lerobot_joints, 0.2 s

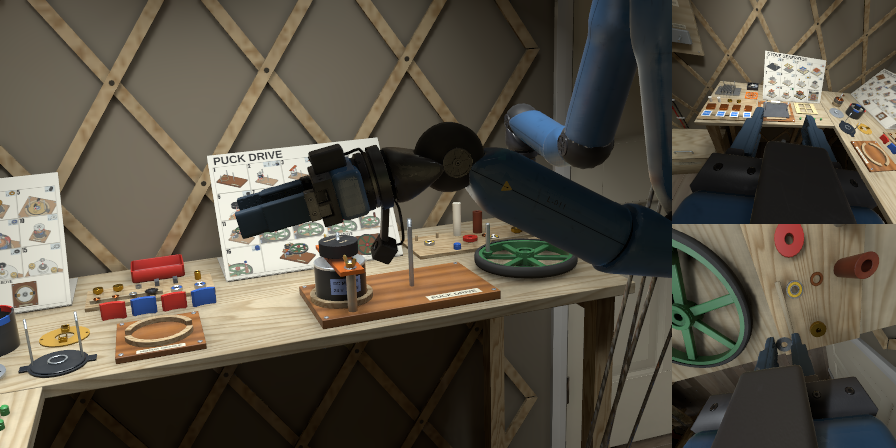R joints 63 20 78 0 -98 -91, 295 -644 76, 0 -1 -100, 47 -88 1, 23. L joints 25 -17 137 0 -42 0, 481 402 344, 89 41 -20, 42 -91 0, 56. Torso joints 796. Base. Camera 135 1076 531, 33 -91 -26, -94 -33 -7
{"right_j1.pos": 63.2, "right_j2.pos": 19.9, "right_j3.pos": 78.3, "right_j4.pos": -0.1, "right_j5.pos": -97.8, "right_j6.pos": -91.1, "right_grip.pos": 24, "left_j1.pos": 24.9, "left_j2.pos": -16.7, "left_j3.pos": 136.9, "left_j4.pos": -0.1, "left_j5.pos": -41.6, "left_j6.pos": -0.2, "left_grip.pos": 60, "t1.pos": 795.7, "forward.pos": 0.0, "left.pos": 0.0, "turn_left.pos": 0.0}

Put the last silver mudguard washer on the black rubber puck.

{"right_j1.pos": 58.1, "right_j2.pos": 16.5, "right_j3.pos": 86.2, "right_j4.pos": 0.2, "right_j5.pos": -102.7, "right_j6.pos": -85.2, "right_grip.pos": 0, "left_j1.pos": 24.9, "left_j2.pos": -16.8, "left_j3.pos": 136.9, "left_j4.pos": 0.0, "left_j5.pos": -41.7, "left_j6.pos": -0.2, "left_grip.pos": 60, "t1.pos": 795.6, "forward.pos": 0.1, "left.pos": 0.1, "turn_left.pos": 0.0}
